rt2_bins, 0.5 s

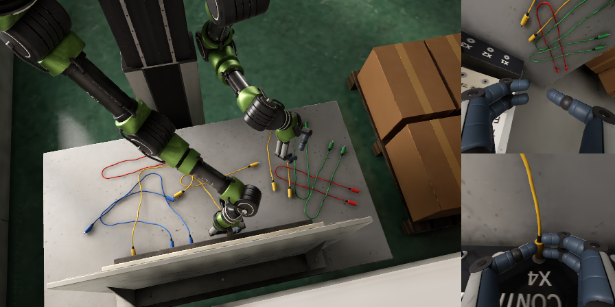R 475 123 886, 13 0 -99, -12 99 -2, 5, tips 0 -9 127, 12 13 131, -12 13 132. L 318 380 1101, 46 26 -85, -49 87 0, 24, tips 0 21 129, 12 -20 131, -12 -20 131. Base. Camera 694 88 2153, -37 8 -93, 20 98 0

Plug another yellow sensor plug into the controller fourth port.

0 128 128 128 128 128 128 255 128 127 128 128 129 128 128 129 128 128 128 128 128 128 128 207 128 128 128 128 128 128 128 128 128 128 128 128
